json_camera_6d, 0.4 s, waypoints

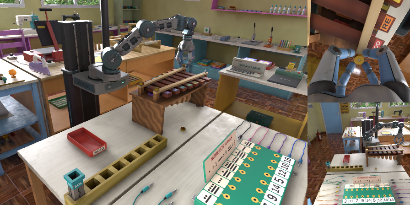R 208 -259 1442, -5 90 44, -42 -42 81, 35, tips 0 -27 158, 27 0 157, 0 27 158, -27 0 157. Base. Camera 642, 5 -90 -44
{"arm": {"position": [0.208, -0.259, 1.442], "rotation": [-0.906, 0.144, -0.399, -0.421, -0.415, 0.807], "gripper": 0.035, "thumb": [0.000, -0.027, 0.158], "index": [0.027, 0.000, 0.157], "middle": [0.000, 0.027, 0.158], "ring": [-0.027, 0.000, 0.157]}, "base": [0.000, 0.000, 0.000]}

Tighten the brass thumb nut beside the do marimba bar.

{"arm": {"position": [0.207, -0.260, 1.442], "rotation": [-0.220, 0.414, -0.883, -0.974, -0.140, 0.178], "gripper": 0.035, "thumb": [0.000, -0.027, 0.158], "index": [0.028, 0.000, 0.157], "middle": [0.000, 0.027, 0.158], "ring": [-0.028, 0.000, 0.157]}, "base": [0.000, 0.000, 0.000]}
